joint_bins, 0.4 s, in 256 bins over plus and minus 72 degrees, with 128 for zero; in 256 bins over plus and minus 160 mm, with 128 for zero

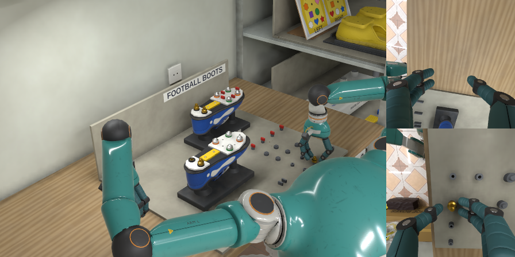R joints 111 91 -68 130 -77 89 -135, 408 -253 42, 0 -1 -100, 94 34 -1, 28, tips 0 -23 145, 12 22 146, -12 22 147. L joints 141 122 -83 114 -68 112 49, 349 457 177, 0 -1 -100, 91 41 0, 62, tips 0 40 145, 12 -39 146, -12 -39 147. Torso joints 333. Base. Camera -741 850 1076, 76 -42 -50, -51 -86 -5

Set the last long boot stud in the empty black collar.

127 128 127 128 127 127 128 57 128 128 128 128 128 128 128 128 128 128 128 128 128 128 128 128 127 128 128 128 128 128 128 128 128 128 128 128 128 128
